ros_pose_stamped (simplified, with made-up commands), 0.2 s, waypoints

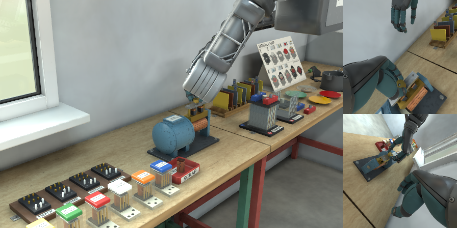R 533 -111 248, 39 10 -92, -17 98 4, 46, tips 15 16 125, 21 77 125, 4 78 125, -12 78 122. L 402 75 194, -1 0 -100, -96 29 1, 21, tips 17 -30 124, 21 -65 125, 4 -67 125, -13 -60 122. Base. Camera -537 1266 707, 63 -69 -36, -74 -68 2
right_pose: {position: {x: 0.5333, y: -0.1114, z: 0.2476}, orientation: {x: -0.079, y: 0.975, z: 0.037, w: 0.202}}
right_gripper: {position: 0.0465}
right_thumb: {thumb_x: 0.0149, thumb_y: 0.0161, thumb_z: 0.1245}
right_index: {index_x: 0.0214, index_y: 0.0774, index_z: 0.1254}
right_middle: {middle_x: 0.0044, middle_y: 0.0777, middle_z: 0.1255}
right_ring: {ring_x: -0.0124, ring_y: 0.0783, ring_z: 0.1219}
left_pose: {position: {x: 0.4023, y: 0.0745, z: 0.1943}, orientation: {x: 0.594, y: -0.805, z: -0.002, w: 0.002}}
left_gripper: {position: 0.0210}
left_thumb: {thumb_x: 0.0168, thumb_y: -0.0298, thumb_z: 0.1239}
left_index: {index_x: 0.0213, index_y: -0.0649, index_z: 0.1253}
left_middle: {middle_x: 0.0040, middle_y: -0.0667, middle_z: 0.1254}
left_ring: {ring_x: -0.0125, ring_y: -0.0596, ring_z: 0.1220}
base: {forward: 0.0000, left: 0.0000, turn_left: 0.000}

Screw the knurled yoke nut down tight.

right_pose: {position: {x: 0.5330, y: -0.1114, z: 0.2475}, orientation: {x: -0.079, y: 0.976, z: 0.036, w: 0.202}}
right_gripper: {position: 0.0466}
right_thumb: {thumb_x: 0.0148, thumb_y: 0.0162, thumb_z: 0.1242}
right_index: {index_x: 0.0213, index_y: 0.0773, index_z: 0.1253}
right_middle: {middle_x: 0.0044, middle_y: 0.0776, middle_z: 0.1255}
right_ring: {ring_x: -0.0125, ring_y: 0.0788, ring_z: 0.1218}
left_pose: {position: {x: 0.4007, y: 0.0766, z: 0.1942}, orientation: {x: 0.380, y: -0.925, z: 0.002, w: 0.005}}
left_gripper: {position: 0.0061}
left_thumb: {thumb_x: 0.0147, thumb_y: -0.0413, thumb_z: 0.1204}
left_index: {index_x: 0.0207, index_y: -0.0563, index_z: 0.1228}
left_middle: {middle_x: 0.0046, middle_y: -0.0604, middle_z: 0.1232}
left_ring: {ring_x: -0.0125, ring_y: -0.0601, ring_z: 0.1220}
base: {forward: 0.0000, left: 0.0001, turn_left: 0.000}
